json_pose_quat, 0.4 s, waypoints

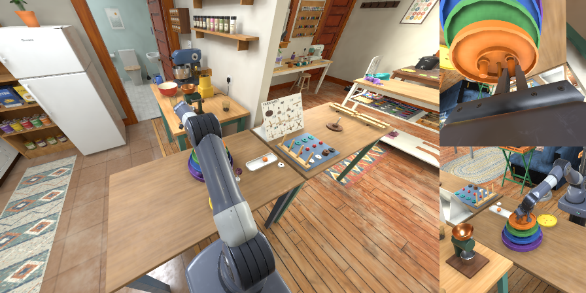R 641 -157 203, -19 -46 -87, 93 -36 -1, 14. Base. Head -30 42. Camera 15 112 749, 64 -37 -67, -49 -87 0
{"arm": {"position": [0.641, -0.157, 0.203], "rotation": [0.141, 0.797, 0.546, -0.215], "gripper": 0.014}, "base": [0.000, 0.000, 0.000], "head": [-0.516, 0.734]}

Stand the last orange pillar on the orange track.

{"arm": {"position": [0.640, -0.156, 0.191], "gripper": 0.000}}
